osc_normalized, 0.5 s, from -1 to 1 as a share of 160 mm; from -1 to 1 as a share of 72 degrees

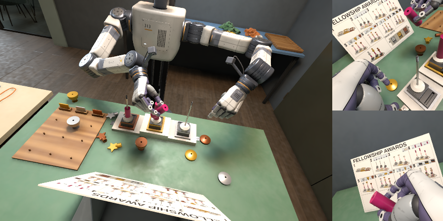R 662 120 1022, 32 79 -52, 94 -32 9, 11, tips 15 28 124, 15 63 125, 7 45 63, -10 43 55, -22 42 51. L 566 330 977, -16 -30 -94, -91 40 2, 23, tips 15 -21 124, 15 -74 125, 6 -44 74, -10 -40 66, -21 -39 59. Base. Camera 1067 156 1417, -72 -2 -69, -14 98 12

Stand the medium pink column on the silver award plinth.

[-0.278, 0.479, 0.433, 0.258, -0.072, -0.060, 1.00, 0.000, 0.000, 0.000, 0.000, 0.000, 0.000, 0.000, 0.000, 0.000, 0.000, 0.000, 0.000, 0.000, 0.000, 0.000, 0.000, 0.000, 0.000, 0.000, 0.000, 0.000, 0.51, 0.000, 0.000, 0.000, 0.000, 0.000, 0.000, 0.000, 0.000, 0.000, 0.000, 0.000, 0.000, 0.000, 0.000, 0.000, 0.000, 0.000, 0.000]
